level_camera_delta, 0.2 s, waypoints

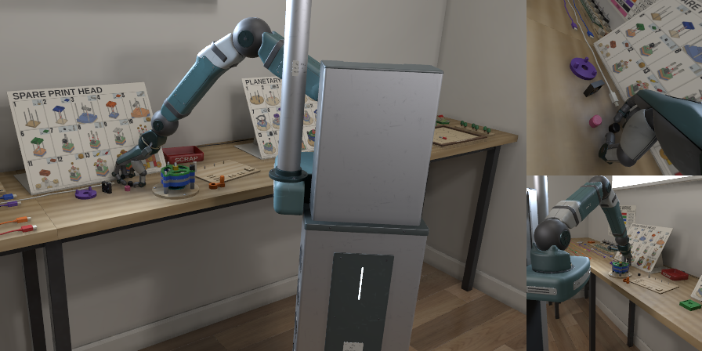R -372 562 1460, 0 100 0, -94 0 35, 13, tips 18 26 107, 18 65 107, 7 44 66. Base. Camera 558, 1 33 94, 100 -4 0

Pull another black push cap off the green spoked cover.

R500489501500500500504t499499499i499502499m499500508 B500500500
